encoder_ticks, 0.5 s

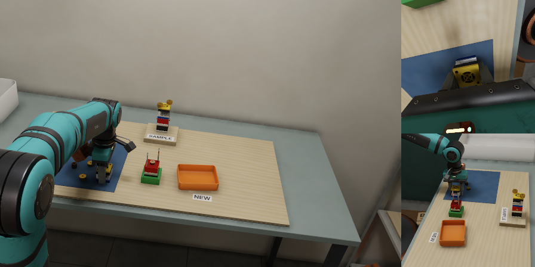R joints -11 -6 118 0 68 -92, 557 98 849, 0 0 -100, -97 -24 0, 42. Camera -322 -348 1652, 83 15 -53, 26 -96 13
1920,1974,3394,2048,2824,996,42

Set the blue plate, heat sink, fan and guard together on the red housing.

1953,1961,3297,2048,2934,963,32
